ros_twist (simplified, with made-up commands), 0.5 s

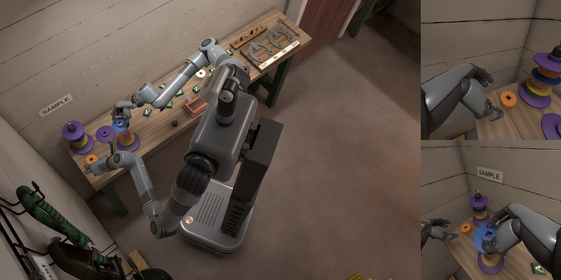R 536 -6 226, 1 57 -82, 99 -14 -8, 18, tips 18 23 124, 26 69 125, 6 45 64, -14 43 56. L 586 185 111, 48 -32 -82, -55 -84 0, 68, tips 17 -4 124, 27 -89 125, 6 -89 125, -13 -40 67. Base. Camera -88 600 1685, 13 -42 -90, -93 -37 4

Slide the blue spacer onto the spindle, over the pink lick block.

right_twist: {linear: {x: -0.003, y: -0.007, z: -0.057}, angular: {x: -0.02, y: 0.04, z: 0.04}}
right_gripper: {position: 0.002}
right_thumb: {thumb_x: 0.000, thumb_y: 0.000, thumb_z: 0.000}
right_index: {index_x: 0.000, index_y: 0.000, index_z: 0.000}
right_middle: {middle_x: 0.000, middle_y: 0.000, middle_z: 0.000}
right_ring: {ring_x: 0.000, ring_y: 0.000, ring_z: 0.000}
left_twist: {linear: {x: 0.000, y: 0.000, z: 0.000}, angular: {x: 0.00, y: 0.00, z: 0.00}}
left_gripper: {position: 0.068}
left_thumb: {thumb_x: 0.000, thumb_y: 0.000, thumb_z: 0.000}
left_index: {index_x: 0.000, index_y: 0.000, index_z: 0.000}
left_middle: {middle_x: 0.000, middle_y: 0.000, middle_z: 0.000}
left_ring: {ring_x: 0.000, ring_y: 0.000, ring_z: 0.000}
cmd_vel: {linear: {x: 0.000, y: 0.000}, angular: {z: 0.000}}
